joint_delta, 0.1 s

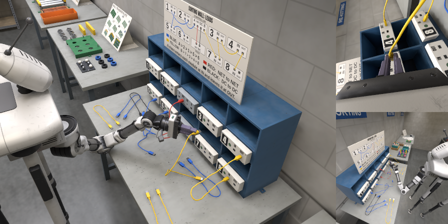R joints -52 43 63 126 -55 -47 -89, 776 -174 269, 66 -74 -7, -3 7 -100, 11. Torso joints 606. Base. Camera 176 -976 1173, 39 68 -62, 87 -50 0

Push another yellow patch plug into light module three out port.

R489519515499498515481489 T498 B500500500
